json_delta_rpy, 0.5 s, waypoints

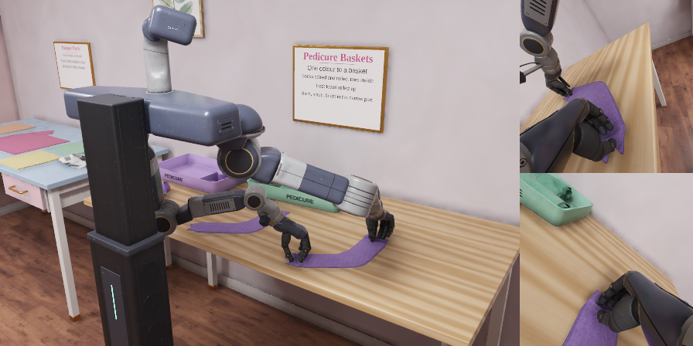R 638 -323 17, 6 4 -100, 100 1 6, 10, tips 15 33 125, 21 56 126, 4 59 126, -12 62 121, -28 62 109. L 361 -191 17, 1 -7 -100, -59 80 -7, 13, tips 15 -30 125, 21 -59 126, 4 -58 126, -13 -59 122, -28 -61 109. Base. Camera -741 -921 751, 74 59 -32, 61 -79 -2

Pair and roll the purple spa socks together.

{"right": {"position": {"x": -6.7, "y": -1.0, "z": -5.3}, "grip": 0.00, "thumb": {"thumb_x": 0.4, "thumb_y": 9.8, "thumb_z": -0.4}, "index": {"index_x": 0.1, "index_y": -8.8, "index_z": -1.3}, "middle": {"middle_x": 0.0, "middle_y": -11.0, "middle_z": -0.3}, "ring": {"ring_x": 0.0, "ring_y": -7.5, "ring_z": 0.0}, "little": {"little_x": 0.4, "little_y": -9.5, "little_z": 0.0}}, "left": {"position": {"x": 3.7, "y": -4.3, "z": -5.8}, "rotation": {"roll": 0.3, "pitch": 0.6, "yaw": 0.0}, "grip": 0.00, "thumb": {"thumb_x": -0.2, "thumb_y": -10.3, "thumb_z": 0.1}, "index": {"index_x": 0.0, "index_y": 12.0, "index_z": -0.7}, "middle": {"middle_x": 0.0, "middle_y": 10.7, "middle_z": -0.5}, "ring": {"ring_x": -0.1, "ring_y": 11.2, "ring_z": 0.1}, "little": {"little_x": 0.6, "little_y": 11.3, "little_z": 0.1}}}
